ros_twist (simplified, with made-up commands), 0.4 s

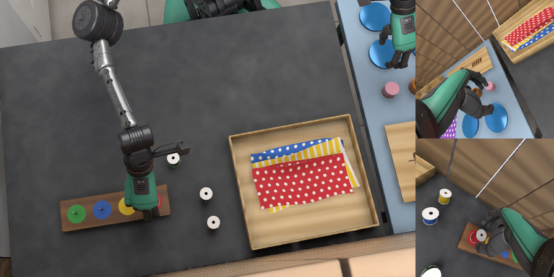R 596 -525 78, 0 0 -100, 91 -42 0, 47, tips 15 16 124, 23 78 126, 6 77 125, -10 40 65, -22 39 58. L 541 173 124, -1 0 -100, -99 17 1, 46, tips 15 -16 124, 24 -77 125, 6 -77 125, -10 -40 66, -21 -39 59. Base. Camera 793 -482 1327, -21 12 -97, 46 89 1

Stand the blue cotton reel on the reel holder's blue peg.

right_twist: {linear: {x: 0.055, y: 0.144, z: 0.056}, angular: {x: 0.00, y: -0.01, z: -0.06}}
right_gripper: {position: 0.047}
right_thumb: {thumb_x: 0.000, thumb_y: 0.000, thumb_z: 0.000}
right_index: {index_x: 0.000, index_y: 0.000, index_z: 0.000}
right_middle: {middle_x: 0.000, middle_y: 0.000, middle_z: 0.000}
right_ring: {ring_x: 0.000, ring_y: 0.000, ring_z: 0.000}
right_little: {little_x: 0.000, little_y: 0.000, little_z: 0.003}
left_twist: {linear: {x: 0.000, y: 0.000, z: 0.000}, angular: {x: 0.00, y: 0.00, z: 0.00}}
left_gripper: {position: 0.046}
left_thumb: {thumb_x: 0.000, thumb_y: 0.000, thumb_z: 0.000}
left_index: {index_x: 0.000, index_y: 0.000, index_z: 0.000}
left_middle: {middle_x: 0.000, middle_y: 0.000, middle_z: 0.000}
left_ring: {ring_x: 0.000, ring_y: 0.000, ring_z: 0.000}
left_little: {little_x: 0.000, little_y: 0.000, little_z: 0.000}
cmd_vel: {linear: {x: 0.000, y: 0.000}, angular: {z: 0.000}}
